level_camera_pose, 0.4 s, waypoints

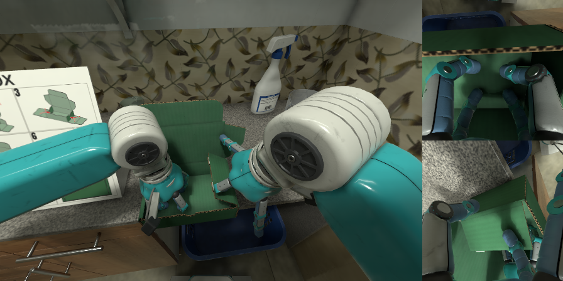R 55 290 168, -17 93 33, -93 -4 -36, 44, tips 0 -30 123, 92 0 112, 0 28 122, -98 0 106. L -94 367 173, 4 100 5, -66 7 -75, 35, tips 0 20 123, 28 0 123, 0 -28 123, -28 0 123. Base. Head 0 45. Camera 383, 0 71 71, 100 0 0
R514572292483593533407496464044t500500500i500500500m500500500r500500500 L477592293504600505434507425035t500500500i500500500m500500500r500500500 B500500500 E500500

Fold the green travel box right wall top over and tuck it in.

R509580291494591542401498489050i503500497m500506502r495500493 L477595293506600506434508425040t500505503
